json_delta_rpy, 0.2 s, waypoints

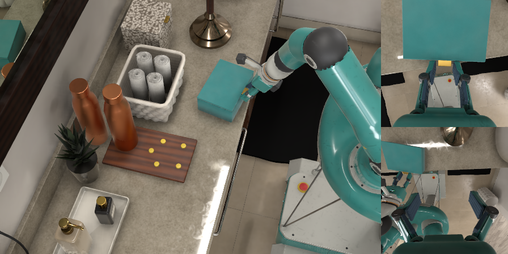R 488 -253 310, 0 0 -100, 0 -100 0, 96. L 457 -46 75, 43 -9 -90, -19 -98 0, 36. Camera 318 897 1385, 18 -50 -85, -96 -27 -4

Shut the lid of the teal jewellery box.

{"right": {"position": {"x": 0.1, "y": 0.0, "z": 0.0}}, "left": {"position": {"x": -5.7, "y": 1.1, "z": 11.6}, "grip": 0.62}}
